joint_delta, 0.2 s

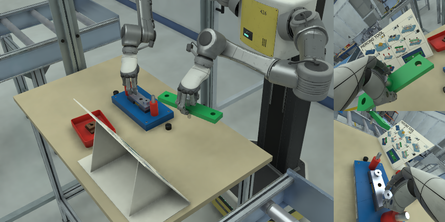R joints 91 62 -103 112 76 -28 27, 662 -142 86, 0 0 -100, 63 78 0, 22, tips 15 31 134, 26 69 136, 6 69 135, -11 47 60. L joints 72 65 -63 128 56 -96 96, 622 226 197, 0 0 -100, -94 -35 0, 41, tips 14 -21 134, 25 -78 135, 6 -78 135, -11 -47 60. Torso joints 742. Base. Camera 1211 1151 986, -38 -71 -59, -86 51 -5

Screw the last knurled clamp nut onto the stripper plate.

R499500500501497500502485t499513496i499493498m500495498r500499500 L502500502501503499500485t504456484i498523493m500522491r500501500 B500500500
